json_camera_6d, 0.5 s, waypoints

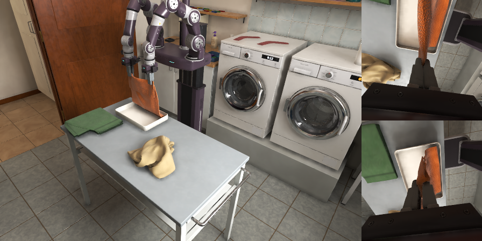R -343 -317 1671, -2 84 54, 66 -39 64, 11. L -192 -245 1562, -1 84 54, 66 -40 63, 5. Base. Camera 1727, 2 -84 -54
{"right": {"position": [-0.343, -0.317, 1.671], "rotation": [-0.749, -0.366, 0.552, 0.662, -0.395, 0.637], "gripper": 0.011}, "left": {"position": [-0.192, -0.245, 1.562], "rotation": [-0.751, -0.360, 0.553, 0.660, -0.402, 0.635], "gripper": 0.005}, "base": [0.000, 0.000, 0.000]}

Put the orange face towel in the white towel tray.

{"right": {"position": [-0.386, -0.240, 1.661], "rotation": [-0.749, -0.366, 0.552, 0.662, -0.391, 0.640], "gripper": 0.007}, "left": {"position": [-0.236, -0.169, 1.552], "rotation": [-0.751, -0.361, 0.553, 0.660, -0.395, 0.639], "gripper": 0.000}, "base": [0.000, 0.000, 0.000]}
